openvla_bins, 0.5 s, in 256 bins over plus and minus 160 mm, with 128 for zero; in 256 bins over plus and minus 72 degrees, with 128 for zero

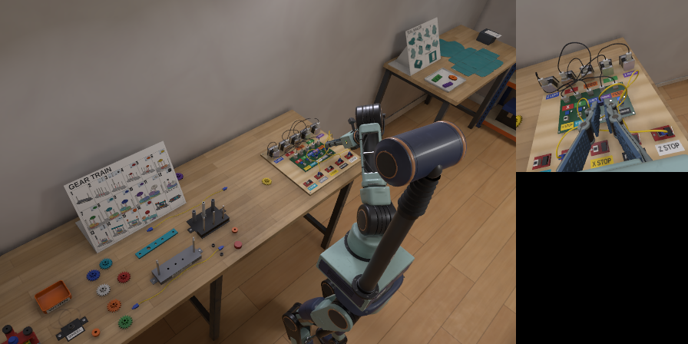R 359 -140 1976, -54 11 83, 74 -42 53, 11. Base. Camera 1384, 9 -70 -71

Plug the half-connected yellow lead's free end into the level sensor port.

121 143 156 129 127 128 0 128 128 128
